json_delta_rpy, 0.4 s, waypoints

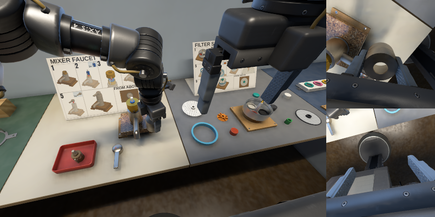R 268 -169 392, 0 0 -100, 0 -100 0, 110. L 455 -45 135, 0 0 -100, -96 -29 0, 57. Base. Camera 130 -16 540, 69 -14 -71, -20 -98 0

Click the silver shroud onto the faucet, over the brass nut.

{"right": {"position": {"x": 0.0, "y": 0.0, "z": 0.1}}, "left": {"position": {"x": 99.8, "y": 64.7, "z": 93.8}, "rotation": {"roll": 0.1, "pitch": 0.0, "yaw": 0.1}, "grip": 0.42}, "base": {"forward": -0.2, "left": 0.0, "turn_left": 0.0}}
